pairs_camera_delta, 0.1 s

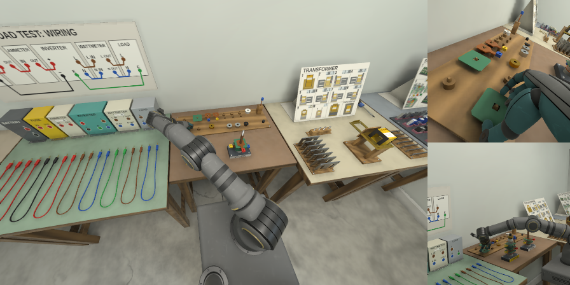R -167 -77 818, -6 26 96, 99 -12 10, 32, tips 13 8 95, 13 70 95, 5 36 62. Base. Head -10 52. Camera 613, 0 -62 -79

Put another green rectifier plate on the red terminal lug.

position x=+0 y=+1 z=+1 rotation rx=-0.1 ry=+0.0 rz=+0.0 grip=-4 thumb thumb_x=+0 thumb_y=+3 thumb_z=-1 index index_x=+1 index_y=-3 index_z=-1 middle middle_x=+0 middle_y=+0 middle_z=-2 | base forward=+0 left=+0 turn_left=+0.0
